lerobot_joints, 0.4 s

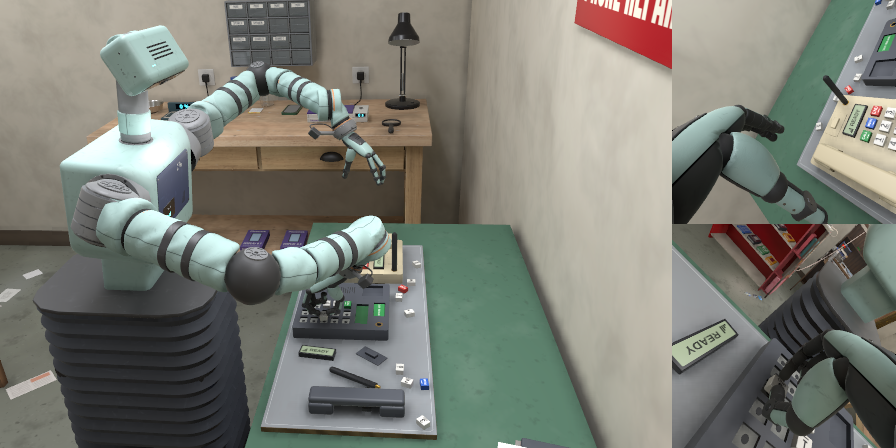R joints 76 38 -72 80 156 -128 -75, 428 -121 53, 0 0 -100, -100 2 0, 4, tips 15 27 90, 15 50 93, 5 37 53. L joints 93 89 -81 118 101 -58 46, 492 253 216, 0 0 -100, -91 42 0, 81, tips 13 10 103, 18 -89 104, 3 -90 105. Torso joints 258. Base. Camera 578 -1141 756, -10 90 -43, 99 10 -3
{"right_j1.pos": 76.3, "right_j2.pos": 38.1, "right_j3.pos": -71.7, "right_j4.pos": 80.1, "right_j5.pos": 156.3, "right_j6.pos": -128.3, "right_j7.pos": -74.6, "right_grip.pos": 5, "right_thumb_x.pos": 15.3, "right_thumb_y.pos": 26.7, "right_thumb_z.pos": 89.8, "right_index_x.pos": 14.9, "right_index_y.pos": 49.8, "right_index_z.pos": 92.8, "right_middle_x.pos": 5.2, "right_middle_y.pos": 37.5, "right_middle_z.pos": 53.0, "left_j1.pos": 92.9, "left_j2.pos": 89.4, "left_j3.pos": -80.9, "left_j4.pos": 118.1, "left_j5.pos": 100.9, "left_j6.pos": -57.9, "left_j7.pos": 46.0, "left_grip.pos": 100, "left_thumb_x.pos": 12.7, "left_thumb_y.pos": 10.3, "left_thumb_z.pos": 103.3, "left_index_x.pos": 17.8, "left_index_y.pos": -89.0, "left_index_z.pos": 104.3, "left_middle_x.pos": 3.5, "left_middle_y.pos": -89.5, "left_middle_z.pos": 105.2, "t1.pos": 258.4, "forward.pos": 0.0, "left.pos": 0.0, "turn_left.pos": 0.0}

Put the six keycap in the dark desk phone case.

{"right_j1.pos": 75.4, "right_j2.pos": 37.4, "right_j3.pos": -71.6, "right_j4.pos": 79.6, "right_j5.pos": 155.1, "right_j6.pos": -127.8, "right_j7.pos": -75.1, "right_grip.pos": 0, "right_thumb_x.pos": 15.9, "right_thumb_y.pos": 33.2, "right_thumb_z.pos": 86.9, "right_index_x.pos": 16.2, "right_index_y.pos": 43.1, "right_index_z.pos": 89.5, "right_middle_x.pos": 5.2, "right_middle_y.pos": 37.5, "right_middle_z.pos": 52.9, "left_j1.pos": 92.9, "left_j2.pos": 89.4, "left_j3.pos": -80.9, "left_j4.pos": 118.1, "left_j5.pos": 100.9, "left_j6.pos": -57.9, "left_j7.pos": 45.9, "left_grip.pos": 100, "left_thumb_x.pos": 12.7, "left_thumb_y.pos": 10.3, "left_thumb_z.pos": 103.3, "left_index_x.pos": 17.8, "left_index_y.pos": -89.0, "left_index_z.pos": 104.3, "left_middle_x.pos": 3.5, "left_middle_y.pos": -89.5, "left_middle_z.pos": 105.2, "t1.pos": 258.3, "forward.pos": 0.2, "left.pos": 0.1, "turn_left.pos": 0.0}
